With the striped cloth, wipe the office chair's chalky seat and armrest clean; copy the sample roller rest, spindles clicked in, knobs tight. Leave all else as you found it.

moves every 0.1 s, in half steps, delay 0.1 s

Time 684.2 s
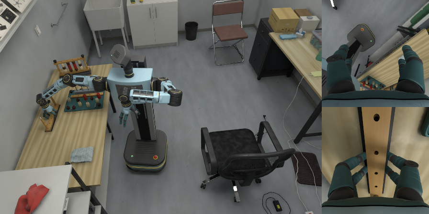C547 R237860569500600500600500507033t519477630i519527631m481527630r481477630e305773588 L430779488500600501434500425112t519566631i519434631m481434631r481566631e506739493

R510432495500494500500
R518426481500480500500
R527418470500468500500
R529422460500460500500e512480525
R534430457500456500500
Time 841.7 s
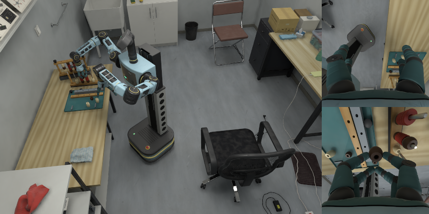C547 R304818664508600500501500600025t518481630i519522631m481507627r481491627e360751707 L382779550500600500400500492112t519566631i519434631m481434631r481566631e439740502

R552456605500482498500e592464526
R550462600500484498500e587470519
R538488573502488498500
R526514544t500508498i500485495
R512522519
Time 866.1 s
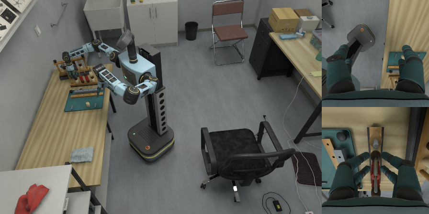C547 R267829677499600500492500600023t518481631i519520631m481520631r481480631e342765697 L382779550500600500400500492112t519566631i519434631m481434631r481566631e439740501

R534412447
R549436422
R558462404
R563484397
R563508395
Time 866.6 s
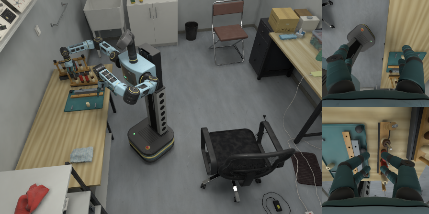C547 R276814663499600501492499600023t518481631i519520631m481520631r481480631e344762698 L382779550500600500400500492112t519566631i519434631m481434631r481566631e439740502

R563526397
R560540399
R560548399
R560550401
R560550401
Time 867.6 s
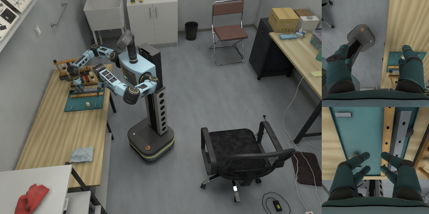C547 R301833619500600501492499600023t518481631i519520631m481520631r481480631e334777686 L382779550500600500400500492112t519566631i519434631m481434631r481566631e439740502

R558548406
R551542420
R539532439
R525518464
hold
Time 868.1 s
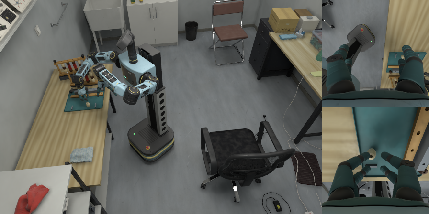C547 R311842601500600501492499600023t518481631i519520631m481520631r481480631e330786675 L382779550500600500400500492112t519566631i519434631m481434631r481566631e439740502

hold
hold
hold
R500520500
R500542500
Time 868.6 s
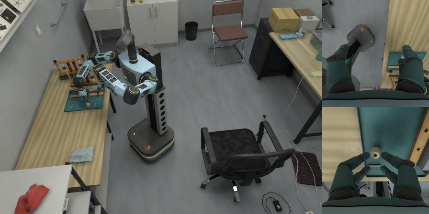C547 R312844600500600500492500600023t518481631i519520631m481520631r481480631e330787674 L382779550500600500400500492112t519566631i519434631m481434631r481566631e439740502

R502556500
R502556500
R504544502
R502528500
hold
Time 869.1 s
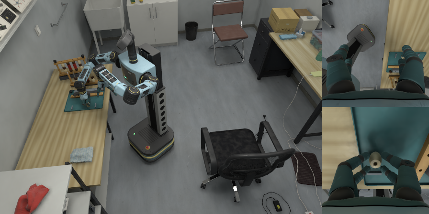C547 R312855600500600500492500600023t518481631i519520631m481520631r481480631e331790673 L382779550500600500400500492112t519566631i519434631m481434631r481566631e439740502

R502504500
hold
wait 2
Rt500505500i500496500m500496500r500504500
hold
Rt500505500i500496500m500496500r500504500
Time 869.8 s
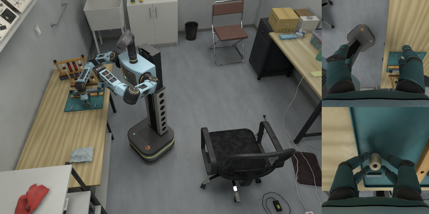C547 R311855600500600500492500600017t518484631i519517631m481517631r481482631e331790673 L382779550500600500400500492112t519566631i519434631m481434631r481566631e439740502

Rt500505500i500496500m500496500r500504500
Rt500505500i500496500m500496500r500504500
Rt500505500i500496500m500496500r500504500
Rt501500500i500496500m500501500r500504500
Rt500499500i500498500r500504500
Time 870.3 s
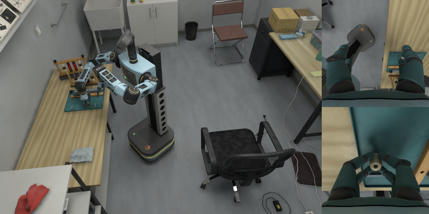C547 R311855600500600500492500600007t519489631i519513631m481514631r481487631e331790673 L382779550500600500400500492112t519566631i519434631m481434631r481566631e439740502

Rt500502500i500499500m500499500r500501500
Rt500506498i500495498m500493498r500505498
Rt500509497i500490496m500488496r500509496
Rt500509496i500487494m500486495r500513494
R504490500
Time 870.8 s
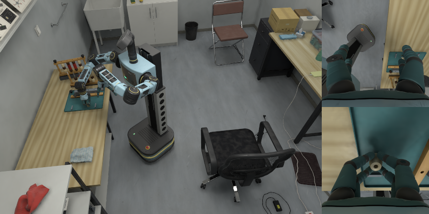C547 R311855600500600500492500600002t519492631i519511630m481511630r481490630e331790673 L382779550500600500400500492112t519566631i519434631m481434631r481566631e439740502

R504474500m500490496
R495452512
R483434533t499506498
R467430560
R457438581
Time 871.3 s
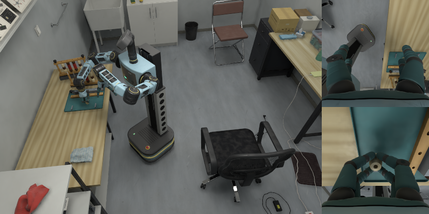C547 R309845605500600500492500600001t519493630i519510630m481511630r481490630e331785678 L382779550500600500400500492112t519566631i519434631m481434631r481566631e439740502

R448446592
R446450598
R446450598
R446450598
R446450598
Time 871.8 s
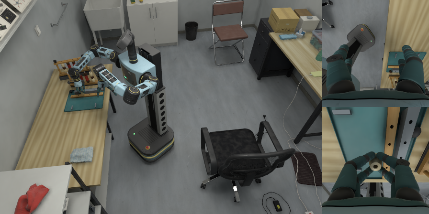C547 R297834626500600500492500600001t519493631i519510630m481511630r481490630e337772691 L382779550500600500400500492112t519566631i519434631m481434631r481566631e439740502

R446450600
R446450600
R446452600
R446452598
R446450598t499506497m501489495
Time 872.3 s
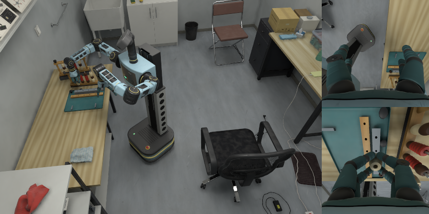C547 R284824648500600499492501600001t519493631i519510630m481511630r481490630e343764697 L382779550500600500400500492112t519566631i519434631m481434631r481566631e439740502

R448450598502500500500
R448452598
R448452598
R446452600
R455470583
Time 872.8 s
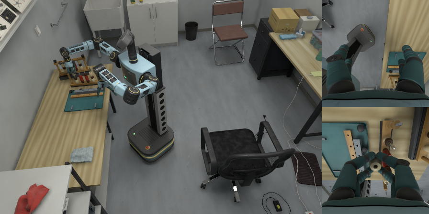C547 R271813670501600499492501600001t519493630i519510630m481511630r481490630e343764697 L382779550500600500400500492112t519566631i519434631m481434631r481566631e439740502

R471502556
R488520529
R497518512
hold
hold
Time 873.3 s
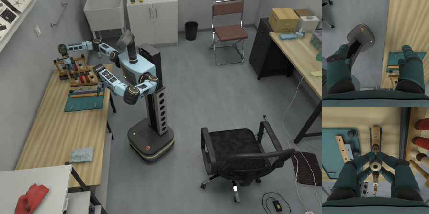C547 R267815678500600500492500600001t519493630i519510630m481511630r481490630e341765696 L382779550500600500400500492112t519566631i519434631m481434631r481566631e439740501

Ri501490496m501489495r501511495
hold
R504500498
R504506498
R504510498
R504512500t499503499i501494498m501493497r501507497
R504518500i501494498m501493497r501507497
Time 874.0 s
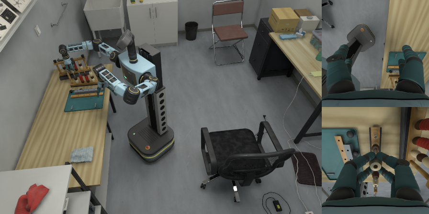C547 R267816677500600500492500600001t519493630i519510630m481511630r481490630e342765696 L382779550500600500400500492112t519566631i519434631m481434631r481566631e439740502

R504528500i501493498m501493497r501508497
R502542500i501493497m501493497r501508497
R502560500
R502564498
R502554498i501494497m501492497r501508497
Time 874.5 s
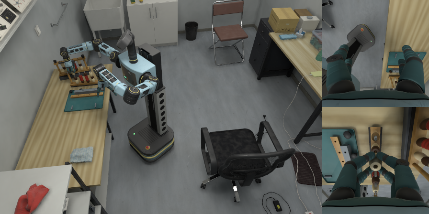C547 R267825677500600500492500600002t519492631i519510630m481511630r481490630e341766696 L382779550500600500400500492112t519566631i519434631m481434631r481566631e439740502

R502536500t499504498i501492497m501491496r501509496
Ri501494497m501492497r501508497
Ri501494498m501492497r501508497
Ri501494498m501493497r501507497
Ri501493498m501492497r501508497
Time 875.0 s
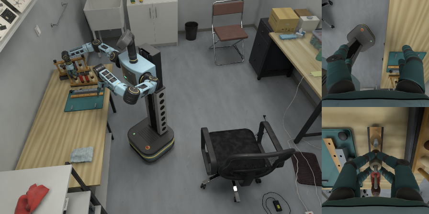C547 R267832677500600500492500600002t519492630i519510630m481511630r481490630e341767695 L382779550500600500400500492112t519566631i519434631m481434631r481566631e439740502

Rt499503499i501493497m501492497r501508497
Rt499502499i501497498m501496498r501504498
Rt500501500i500501500m500500499r500500499
Rt500498500i500502500m500502500r500498500
Rt500496500i500504500m500504500r500496500
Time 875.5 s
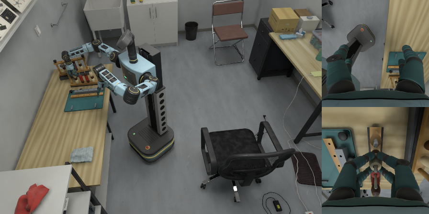C547 R267832677500600500492500600003t519492631i519511630m481512630r481489630e341767696 L382779550500600500400500492112t519566631i519434631m481434631r481566631e439740502

Rt500487500i500511500m500511500r500489500
Rt499480500i500518500m500518500r500482500
Rt499485500i500513500r500486500
Rt500493500i500507500m500506500r500493500
Rt500499500i500501500
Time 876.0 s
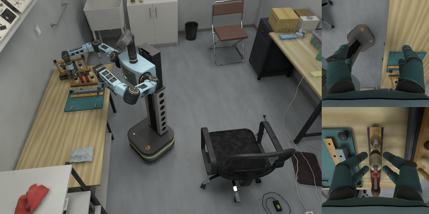C547 R267832677500600500492500600039t519473631i519527631m481529630r481472631e341767696 L382779550500600500400500492112t519566631i519434631m481434631r481566631e439740502

hold
R504490498
R504474498
R506450498500498500500
R512424497500496500500
R531424492500488500500
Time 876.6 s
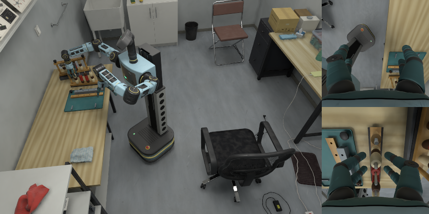C547 R267826677500600500491500600038t519473631i519527631m481528630r481472631e342765696 L382779550500600500400500492112t519566631i519434631m481434631r481566631e439740502

R557448485500474498500e536464529
R582474479500462496500
R596490474500458496500
R601498472500456496500
R603500472500456494500
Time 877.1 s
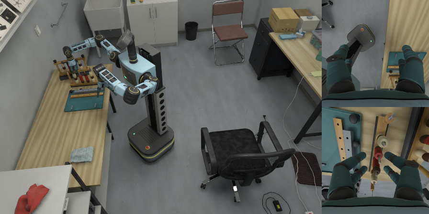C547 R281818673500600501469499595038t519473631i519527631m481528630r481472631e353755704 L382779550500600500400500492112t519566631i519434631m481434631r481566631e439740502

R603500472500456494500
R603500472500456494500
R601504472500454494500
R597510472500454494500
R590522473500454494500e535488511
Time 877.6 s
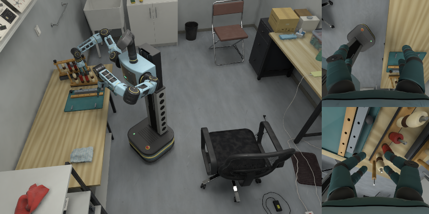C547 R303818667502600504439498579038t519473631i519527631m481528630r481472631e365746708 L382779550500600500400500492112t519566631i519434631m481434631r481566631e439740502

R582534477500456496500
R574548478500456496500
R568562481502456496500
R562572483502456496500
R560580483502456496500
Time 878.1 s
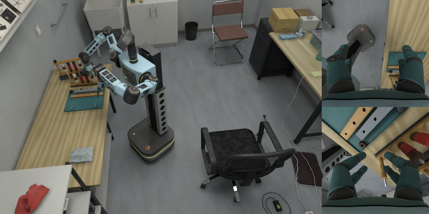C547 R319828662503600506416499554038t519473631i519527631m481528630r481472631e368745709 L382779550500600500400500492112t519566631i519434631m481434631r481566631e439740502

R553574484502460498500
R543560487500466498500
R531538490500476500500
R516520495
hold
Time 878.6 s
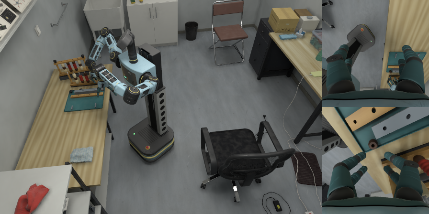C547 R329842660502600508404500529038t519473631i519527631m481528630r481472631e364746707 L382779550500600500400500492112t519566631i519434631m481434631r481566631e439740502

hold
hold
R504522500
R506548500
R504564500
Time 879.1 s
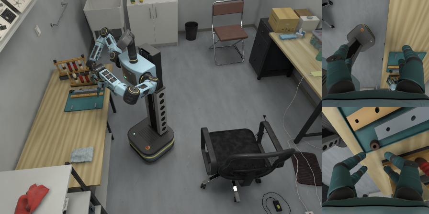C547 R329845659502600508404500529038t519473631i519527631m481528630r481472631e362747707 L382779550500600500400500492112t519566631i519434631m481434631r481566631e439740502

R504566500
R502552500500500500500
R504536500
R504518500
hold
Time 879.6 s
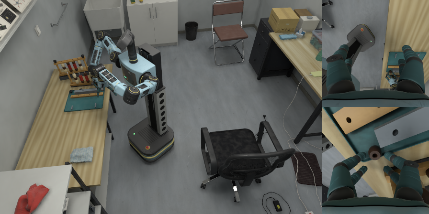C547 R329857660503600508404500529038t519473631i519527631m481528630r481472631e356752705 L382779550500600500400500492112t519566631i519434631m481434631r481566631e439740502

hold
hold
Rt500510500i500491500m500490500r500510500
Rt500503500i500496500m500496500r500504500
Rt500503500i500497500
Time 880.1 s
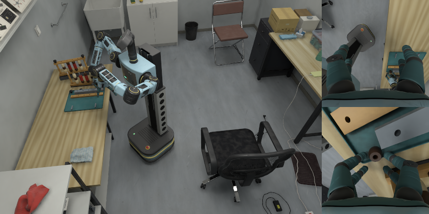C547 R329857660503600508404500529029t519478631i519523631m481523631r481477631e356752705 L382779550500600500400500492112t519566631i519434631m481434631r481566631e439740502

Rm500496500r500504500
hold
hold
Rt500501500i500499500m500500501r500501500
Rt500505499i500493499m500496499r500505499
Rt500508498i500488497m500491497r500509497
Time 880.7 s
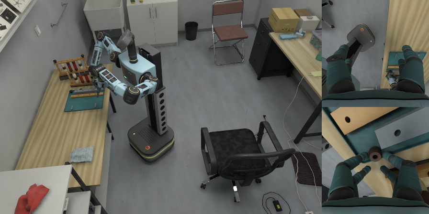C547 R329857660503600508404500529027t519478631i519522631m481518631r481483630e356752705 L382779550500600500400500492112t519566631i519434631m481434631r481566631e439740502

Rt500509497i500486496m500488496r500511496
R502490498e506500504
R502474498t500509497i500486495m500494498r500506498e515494507
R502448500e529480510
R502418500t500509498e545466514
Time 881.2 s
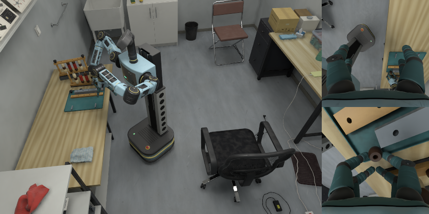C547 R329853659503600508404500529025t519480630i519521631m481508627r481493627e359751706 L382779550500600500400500492112t519566631i519434631m481434631r481566631e439740502

R500394502e557460515
R494384503e559464513
R479388512e551476510
R458400523
R437414533
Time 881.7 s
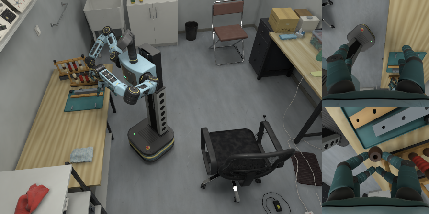C547 R325830661502600508404500529025t519479631i519521631m481508627r481493627e371744709 L382779550500600500400500492112t519566631i519434631m481434631r481566631e439740502

R420430540
R410440545
R406446546
R406450548
R406454550
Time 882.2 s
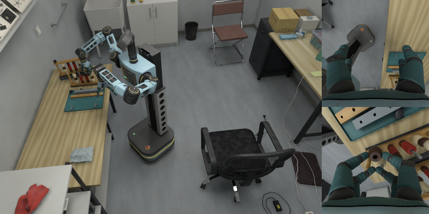C547 R306817671503600508404501529025t519479631i519521631m481508627r481493627e367745708 L382779550500600500400500492112t519566631i519434631m481434631r481566631e439740502

R404468550
R402492550
R412512545
R429522536
R454520526
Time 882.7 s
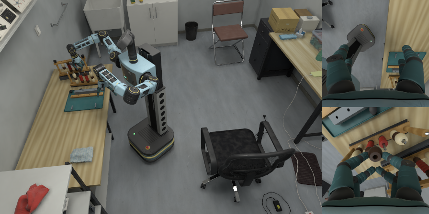C547 R285815681504600507404501529025t519479631i519521631m481508627r481493627e355752704 L382779550500600500400500492112t519566631i519434631m481434631r481566631e439740502

R477512514
hold
hold
hold
hold
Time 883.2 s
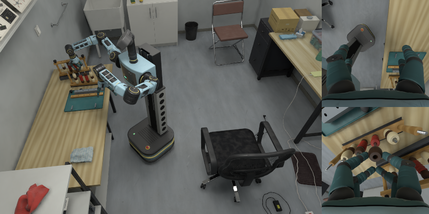C547 R282817683503600508404500529025t519479631i519521631m481508627r481493627e353754704 L382779550500600500400500492112t519566631i519434631m481434631r481566631e439740502

R502504500
R504508500
R504514500
R504518500
R504534500
R504550500
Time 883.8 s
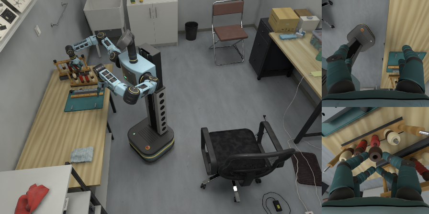C547 R282820683503600508404500529025t519479631i519521631m481508627r481493627e353754703 L382779550500600500400500492112t519566631i519434631m481434631r481566631e439740502

R502554498
R502546500
R504528500
hold
hold
